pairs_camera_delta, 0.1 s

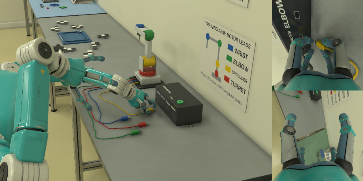R -115 -22 1120, 60 30 74, 77 3 -64, 126, tips 0 -73 123, 72 0 123, 0 72 123, -72 0 123. L 60 76 1802, 65 47 60, -10 83 -54, 32, tips 0 22 124, 24 0 123, 0 -23 123, -22 0 123. Base. Camera 848, 1 -91 -42

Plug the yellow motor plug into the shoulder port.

R: position x=+0 y=+0 z=+0 | L: position x=+0 y=+2 z=+1 grip=-8 thumb thumb_x=+0 thumb_y=-5 thumb_z=-2 index index_x=-7 index_y=+0 index_z=-3 middle middle_x=+0 middle_y=+7 middle_z=-3 ring ring_x=+7 ring_y=+0 ring_z=-2 | base forward=+0 left=+0 turn_left=+0.0
